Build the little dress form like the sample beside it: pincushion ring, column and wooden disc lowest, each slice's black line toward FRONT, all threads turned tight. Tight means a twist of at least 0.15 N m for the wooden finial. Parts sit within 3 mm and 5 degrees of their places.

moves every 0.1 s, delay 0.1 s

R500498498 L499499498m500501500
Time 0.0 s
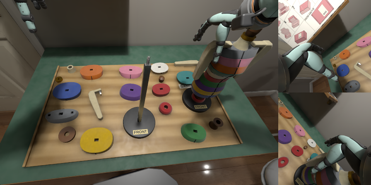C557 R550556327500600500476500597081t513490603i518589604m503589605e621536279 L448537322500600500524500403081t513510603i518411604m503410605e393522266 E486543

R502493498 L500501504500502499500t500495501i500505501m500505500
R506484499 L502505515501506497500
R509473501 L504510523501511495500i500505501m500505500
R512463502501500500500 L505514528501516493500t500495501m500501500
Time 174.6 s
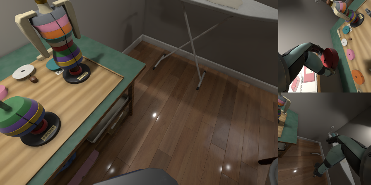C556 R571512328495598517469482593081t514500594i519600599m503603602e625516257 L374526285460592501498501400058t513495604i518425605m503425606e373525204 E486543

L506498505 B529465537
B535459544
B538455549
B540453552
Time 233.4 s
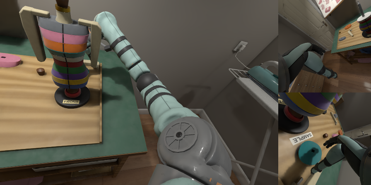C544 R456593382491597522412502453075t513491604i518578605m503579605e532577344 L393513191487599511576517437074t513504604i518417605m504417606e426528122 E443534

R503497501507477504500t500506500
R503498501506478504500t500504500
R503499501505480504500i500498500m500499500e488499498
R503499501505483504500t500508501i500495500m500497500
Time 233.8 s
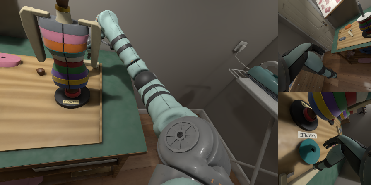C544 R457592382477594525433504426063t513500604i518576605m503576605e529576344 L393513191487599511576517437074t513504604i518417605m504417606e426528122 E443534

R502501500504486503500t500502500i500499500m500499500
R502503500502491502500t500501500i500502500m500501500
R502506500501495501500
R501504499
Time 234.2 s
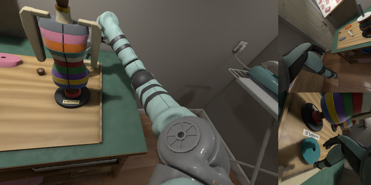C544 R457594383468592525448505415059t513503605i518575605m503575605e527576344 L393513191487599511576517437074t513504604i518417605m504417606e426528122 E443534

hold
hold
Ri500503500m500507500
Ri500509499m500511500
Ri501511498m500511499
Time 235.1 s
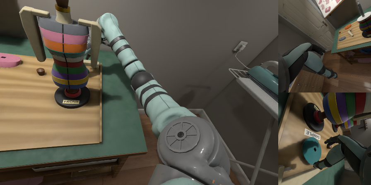C544 R457595383468591525448505414075t513503605i520590603m503592604e526577343 L393513191487599511576517437074t513504604i518417605m504417606e426528122 E443534

Ri501510495m500508497
Ri501509495m500506498
Ri500507496m500504499
Ri500507495m500503500
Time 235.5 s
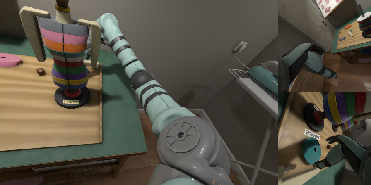C544 R457595383468591525448505414081t513503605i521601598m503603601e526577343 L393513191487599511576517437074t513504604i518417605m504417606e426528122 E443534

Ri500505496m500503500
R501500499i501506494m500505499
R502508499
R502517499500501501500i501507494
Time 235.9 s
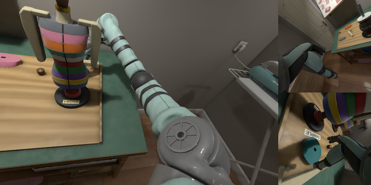C544 R457595383468591525448505414081t513502605i521608594m503608600e526577343 L393513191487599511576517437074t513504604i518417605m504417606e426528122 E443534

R501525499i501506494
R501527499i501506494
R502522499i501506494
R502515499i500506494
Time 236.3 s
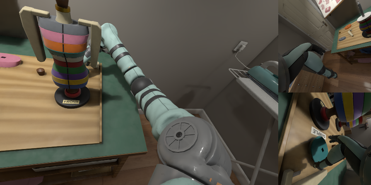C544 R457605383467591525448504415081t513502605i522613589m503611600e527583341 L393513191487599511576517437074t513504604i518417605m504417606e426528122 E443534

R501507499i500506494
Ri500504495
hold
Ri501502497
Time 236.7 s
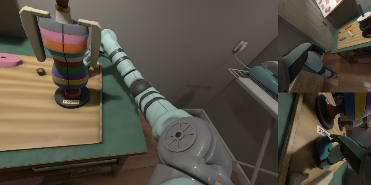C544 R457610383467591525448504415081t513502605i522619583m503611600e528585340 L393513191487599511576517437074t513504604i518417605m504417606e426528122 E443534

Ri500498502m500493503
Rm500484506
Rm500481507
Rm500480505
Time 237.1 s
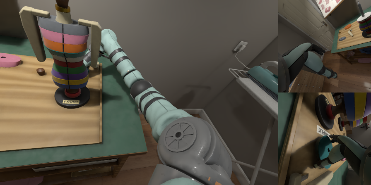C544 R457610383467591525448504415081t513503605i522616587m503604603e527585340 L393513191487599511576517437074t513504604i518417605m504417606e426528122 E443534

Rm500480504
Rm500480503
Rm500480502
Rm501480501
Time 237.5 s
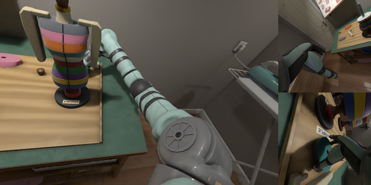C544 R457610383467591525448504415081t513498604i522615588m502589607e527585340 L393513191487599511576517437074t513504604i518417605m504417606e426528122 E443534

Rm502480500
Rm502480500
hold
hold
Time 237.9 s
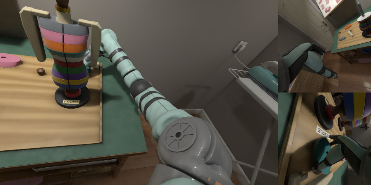C544 R457610383467591524448504415081t514494603i522615588m502584608e527585341 L393513191487599511576517437074t513504604i518417605m504417606e426528122 E443534

R501488500
R502477500500502500500
R504474500500508500500
R508476500500514500500
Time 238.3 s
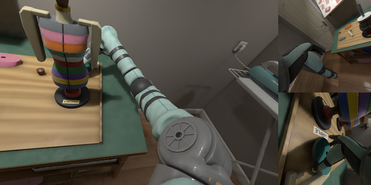C544 R457605383468591525447504416081t514493603i522615588m503582608e528583341 L393513191487599511576517437074t513504604i518417605m504417606e426528122 E443534

R510478501500518500500
R511478501500520500500
R515471502500519500500e517496503
R520461502500517501500e518489505
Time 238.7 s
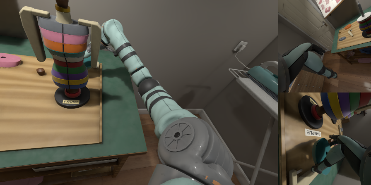C544 R461597383474591531430505429081t514493603i522615587m503582608e536582343 L393513191487599511576517437074t513504604i518417605m504417606e426528122 E443534

R525454501500513500500e520480508
R528449500500509500500e521472508
R528447499500508500500e520468507
R528446497500507500500e519466506
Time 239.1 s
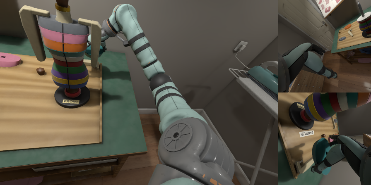C544 R470580384482591537415505447081t514493603i522616587m503582608e546574345 L393513190487599511576517437074t513504604i518417605m504417606e426528122 E443534

R526447494499506500500e517465504
R525446493499506500500e515463502
R523445490500506500500
R520445486500506500500
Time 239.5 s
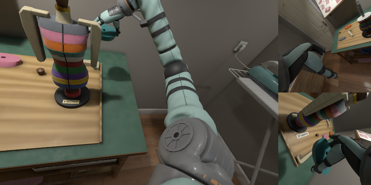C544 R483554382487591539409504458081t514493603i522616587m503582608e555558347 L393513191487599511576517437074t513504604i518417605m504417606e426528122 E443534

R514445482500507500500
R508446478500508500500
R499448473500508500500e492466496
R491452469500508500500e477474500
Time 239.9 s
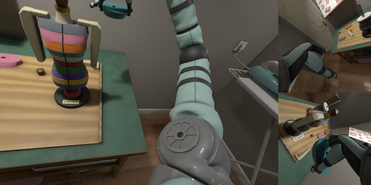C544 R489530375491591540405505468081t514492603i522616587m503582608e559539345 L393513191487599511576517437074t513504604i518417605m504417606e425528122 E443534

R481459466500508501500
R474467466500508501500
R474476470500506501500
R477485476500505501500
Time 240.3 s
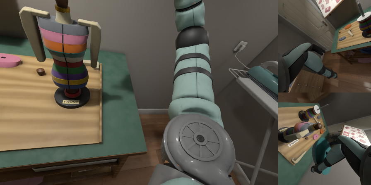C544 R482513362497591541402505480081t514492603i522616587m503582608e548528345 L393513191487599510576517437074t513504604i518417605m504417606e425528122 E443534

R482491482500504501500
R486493486500502501500
R493496491
hold
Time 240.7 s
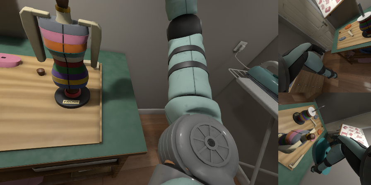C544 R473509353499591541401505486081t514492603i522616587m503582608e540524344 L393513191487599511576517437074t513504604i518417605m504417606e426528122 E443534

R501498500
hold
hold
B504505495
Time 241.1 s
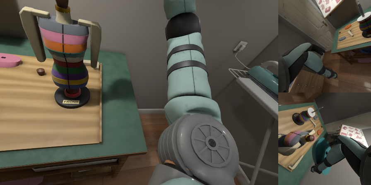C544 R472508353499591541401504486081t514492603i522616587m503582608e539524344 L393513191487599511576517437074t513504604i518417605m504417606e425528122 E443534

B510514487
B517524477
B523532469
R496498496 B529540462
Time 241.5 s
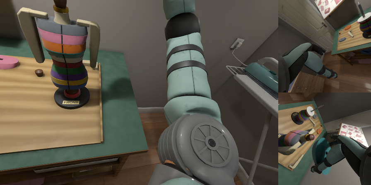C544 R472509353498591540401504486081t514492603i522616587m503582608e536524343 L393513191486599510576517437074t513504604i518417605m504417606e421529122 E443534

B533546457
B537549453
B538550451
B538551450
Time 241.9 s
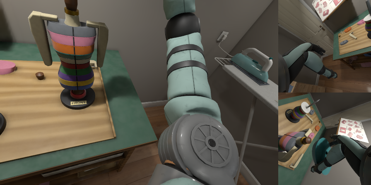C544 R472508353498591541401504486081t514492603i522616587m503582608e538524345 L393513191487599511576517438074t513504604i518417605m504417606e425528123 E443534

B537549452
B534545456
B529540462
B524533469
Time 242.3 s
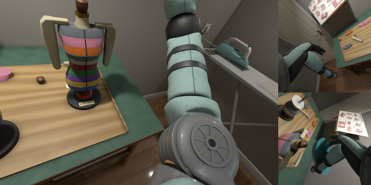C543 R472508353499591541401505486081t514492603i522616587m503582608e540524345 L393514191487599511576517438074t513504604i518417605m504417606e426528123 E443534

B518525477
B511515485
B504507493
B502507494
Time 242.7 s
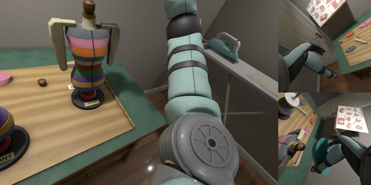C543 R473508353499591541401505486081t514492603i522616587m503582608e541524345 L394514191487599511576517438074t513504604i518417605m504417606e427528123 E443534

B504517487
B507529476
B510540468
B512549461
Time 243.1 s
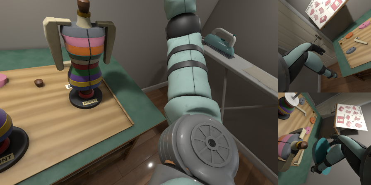C544 R472509353498592540401504486081t514492603i522616587m503582608e537524343 L393512191486599510576517437074t513504604i518417605m504417606e423528121 E443534

B514556455
B516560451
B517561450
B517561451
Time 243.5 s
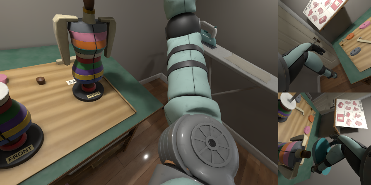C544 R472508353498591541401504486081t514492603i522616587m503582608e539524342 L393513191487599511576517438074t513504604i518417605m504417606e421528122 E443534

B516558453
B514553457
B512546463
B509537470
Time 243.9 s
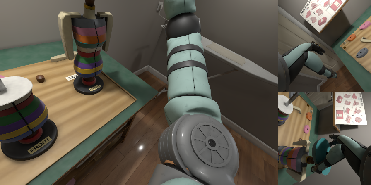C543 R472508353499591541401505486081t514492603i522616587m503582608e540524345 L393514191487599511576517438074t513504604i518417605m504417606e426528123 E443534

B506526478
B503514488
B501507495
B499510492
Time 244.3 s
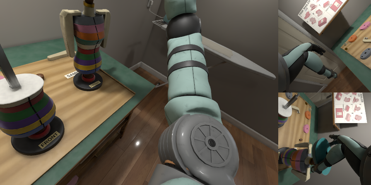C543 R472508353499591541401505486081t514492603i522616587m503582608e540524345 L393514191487599511576517438074t513504604i518417605m504417606e426528123 E443534

B496521483
B495533474
B494544466
B493552459
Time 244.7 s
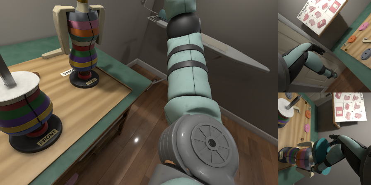C544 R472509352498592540401504486081t514492603i522616587m503582608e539523340 L393512191486599510576517437074t513504604i518417605m504417606e422528119 E443534

B492558454
B492562451
B492563450
B492562451
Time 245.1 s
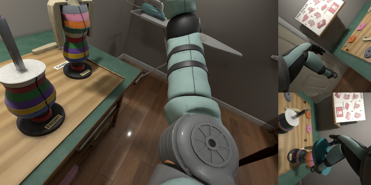C544 R472509353498591541401504486081t514492603i522616587m503582608e539524344 L393513191487599510576517437074t513504604i518417605m504417606e425528122 E443534

B493559454
B493553458
B494544465
B495534473
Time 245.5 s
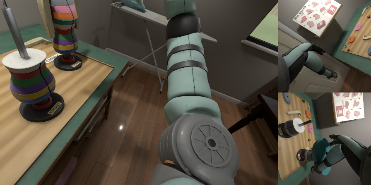C543 R472508353498591541401505486081t514492603i522616587m503582608e539524345 L393514191487599511576517438074t513504604i518417605m504417606e426528123 E443534

B497523482
B498511491
hold
hold
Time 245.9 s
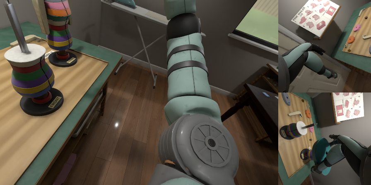C543 R472508353498591541401504486081t514492603i522616587m503582608e540524345 L393514191487599511576517438074t513504604i518417605m504417606e426528123 E443534

hold
hold
hold
hold
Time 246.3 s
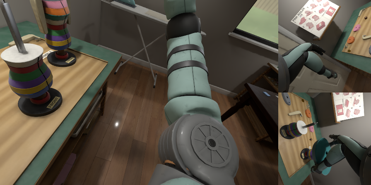C544 R472509353498591541401504486081t514492603i522616587m503582608e539524344 L393513191487599511576517437074t513504604i518417605m504417606e425528122 E443534

hold
hold
E505499
E524498
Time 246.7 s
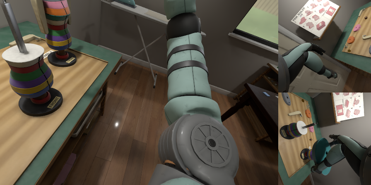C544 R472508353498591541401504486081t514492603i522616587m503582608e539524344 L393513191487599511576517437074t513504604i518417605m504417606e425528122 E443534

E555495
E585493
E603491
E601492
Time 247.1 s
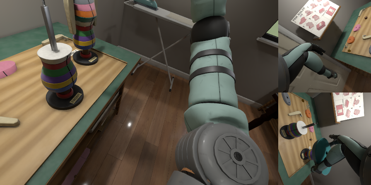C546 R496508355506591540400504505081t514492603i522616587m503582608e560523334 L387513211489599513563517424074t513504604i518417605m504417606e406528138 E453533

E578494
E546496
hold
hold
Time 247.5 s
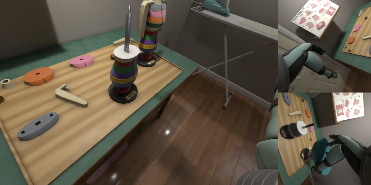C549 R541507348520591535409504540081t514492603i522616587m503582608e593522306 L388512252494599516532517407074t513504604i518417605m504417606e380527177 E475532

hold
hold
hold
hold
R490498498500501500500
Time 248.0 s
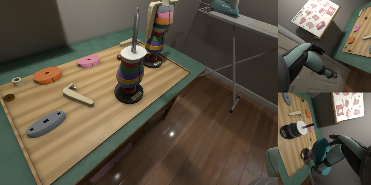C549 R544507347521591535410504543081t514492603i522616587m503582608e595522303 L389512255495599516530517406074t513504604i518417605m504417606e379527179 E476531

R478497497500503500500
R468499496500504500500
R462501495500504500500
R456505495501505500500
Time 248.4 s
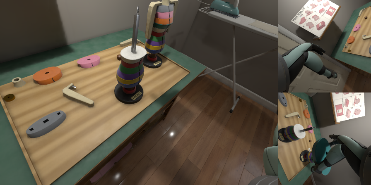C549 R533507346523591534412505547081t514492603i522616587m503582608e590520306 L389512255495599516530517406074t513504604i518417605m504417606e379527179 E476531

R453510496501505500500
R454513497500505501500
R459515497500504501500e469506512
R465515497500503501500
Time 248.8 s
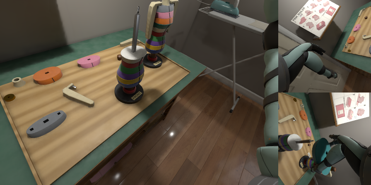C549 R513512345525591532416505554081t514492603i522616587m503582608e577518310 L389512254495599516530517406074t513504604i518417605m504417606e379527179 E476531

R472514498500503501500
R485512498
R496511498
R501506499
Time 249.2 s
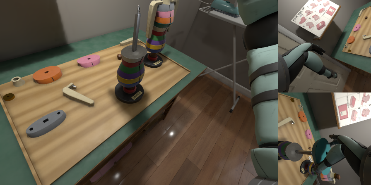C549 R503518344526591531418504557081t514492603i522616587m503582608e569520313 L389511254495599516530517406074t513504604i518417605m504417606e379526179 E476531

hold
R502499499
hold
hold
R502500499502497502500
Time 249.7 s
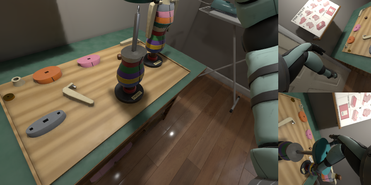C549 R503520344526591531417504556081t514492603i522616587m503582608e570521314 L389511254495599516530517406074t513504604i518417605m504417606e379526179 E476531

R502502499503495504500
R503505499503495504500
R503507499502496504500
R502509499
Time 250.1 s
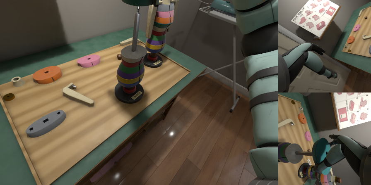C549 R503521345520591536414499552081t514492603i522616587m503582608e572525314 L389511254495599516530517406074t513504604i518417605m504417606e379526179 E476531

R501510499
R501506499500499500500
hold
hold
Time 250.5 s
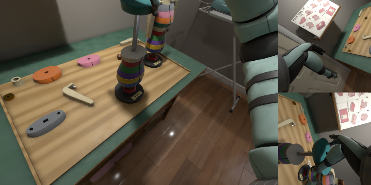C549 R503526345517591537413497549081t514492603i522616587m503582608e575529315 L389511254495599516530517406074t513504604i518417605m504417606e379526179 E476531

hold
R501503499
R501508499499501500500
R501510499
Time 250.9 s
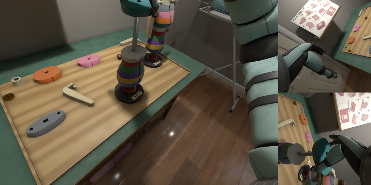C549 R503527345517591537413497549081t514492603i522616587m503582608e575529315 L389511254495599516530517406074t513504604i518417605m504417606e379526179 E476531

R501511499500500500500
R501513499502500499500i500500499e501512502
R501513499504500497500m501483499e499514503
R500514498507500495500e499510502
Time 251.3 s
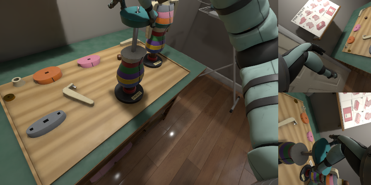C549 R503533345519591538413497550081t514492603i522615587m503582608e576533316 L389512254495599516530517406074t513504604i518417605m504417606e379527179 E476531

R500518498509500493500i500502497e499510502
R500526498506500495500
R500533498
R501532498
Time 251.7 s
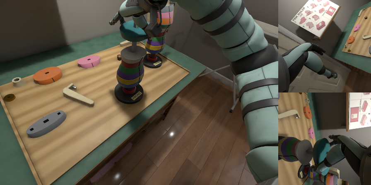C549 R503544345526585546413499550081t513492602i522614588m503582608e577538316 L389512254495599516530517406074t513504604i518417605m504417606e379527179 E476531

R501527498
R500520498
R500513499
R501506499
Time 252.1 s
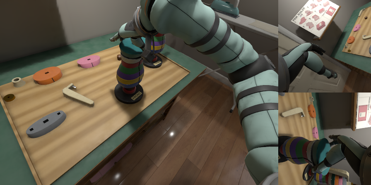C549 R503555345525585546413499550081t513492603i522615588m503581608e579545316 L389512254495599516530517406074t513504604i518417605m504417606e379527179 E476531

hold
hold
hold
R500498499t500508502i500502498m501487500
R500498499501500500500t500503500i500501499m500496500
